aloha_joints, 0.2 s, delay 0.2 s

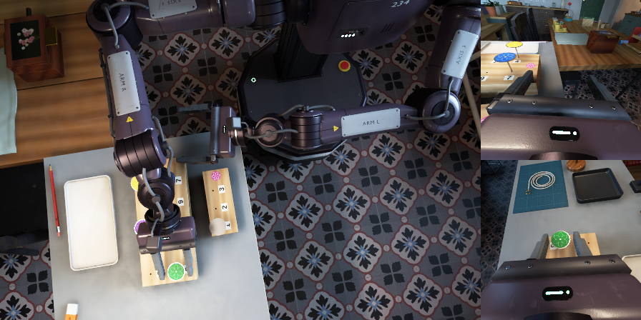R joints -46 84 52 104 -45 -10 -84, 575 -495 75, 79 -2 -62, -4 -100 -1, 49. L joints 63 -17 -88 78 -19 -2 -118, 274 -440 51, -17 -96 -25, -98 18 -2, 110. Torso joints 537. Camera 531 -356 943, -19 4 -98, 16 99 1
[1.108, -0.298, -1.542, 1.357, -0.324, -0.043, -2.065, 1.00, -0.798, 1.470, 0.912, 1.812, -0.791, -0.182, -1.473, 0.44, 0.537]

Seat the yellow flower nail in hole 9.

[1.106, -0.301, -1.543, 1.348, -0.342, -0.041, -2.050, 1.00, -0.758, 1.473, 0.947, 1.813, -0.866, -0.174, -1.457, 0.44, 0.536]
